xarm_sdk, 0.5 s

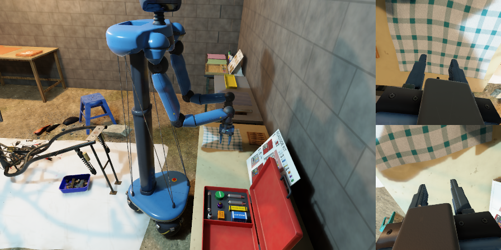R 498 -114 96, 0 0 -100, 100 0 0, 46. L 498 125 95, 0 0 -100, -100 0 0, 46. Base. Camera 455 -1413 980, -14 85 -51, 98 17 2
right.set_servo_cartesian([498.0, -114.4, 96.3, -179.8, 0.1, 89.8])
right.set_gripper_position(416)
left.set_servo_cartesian([497.8, 125.5, 95.2, 180.0, 0.0, -89.9])
left.set_gripper_position(413)
base.move(0.0, 0.0, 0.0)

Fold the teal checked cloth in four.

right.set_servo_cartesian([499.4, -116.0, 95.3, -179.8, 0.0, 89.8])
left.set_servo_cartesian([499.4, 123.6, 94.4, 179.9, 0.2, -89.8])
base.move(-23.8, 31.3, 5.1)
